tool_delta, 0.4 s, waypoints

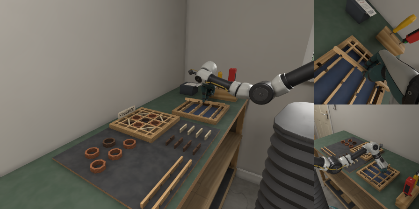R 285 404 1094, -10 99 -12, 39 16 91, 3, tips 15 39 125, 20 58 126, 3 56 126, -10 40 66, -21 39 59. Base. Camera 469, -1 36 93, 100 2 0

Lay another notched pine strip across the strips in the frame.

R498500514502503507497t501512496i500493498m501494497r500500500l500500500 B500500500
